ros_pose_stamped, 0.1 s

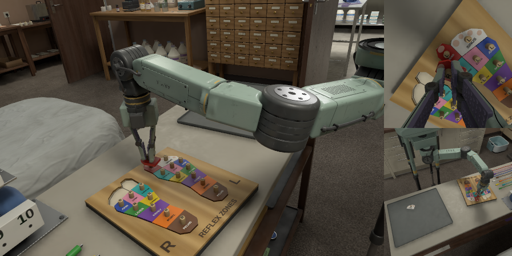R 742 270 87, 0 -1 -100, -89 -45 1, 10. Base. Camera 313 778 503, 43 -77 -47, -89 -46 -7
pose: {position: {x: 0.7421, y: 0.2701, z: 0.0875}, orientation: {x: 0.852, y: -0.524, z: 0.001, w: 0.006}}
gripper: {position: 0.0097}
base: {forward: 0.0000, left: 0.0000, turn_left: 0.000}

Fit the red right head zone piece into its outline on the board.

pose: {position: {x: 0.7639, y: 0.3117, z: 0.0815}, orientation: {x: 0.816, y: -0.578, z: 0.000, w: 0.001}}
gripper: {position: 0.0000}
base: {forward: -0.0001, left: -0.0001, turn_left: 0.000}
